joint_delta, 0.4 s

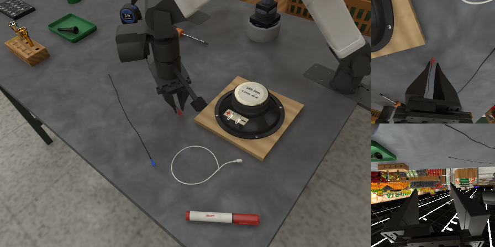R joints -10 -57 147 33 77 -18, 285 -313 144, 85 9 -52, -19 97 -14, 75. L joints 37 38 76 64 82 -74, 413 57 22, -5 -14 -99, 94 -35 0, 15. Camera 675 442 515, -37 -52 -77, -73 67 -10

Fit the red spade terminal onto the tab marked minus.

L500500513489504500500
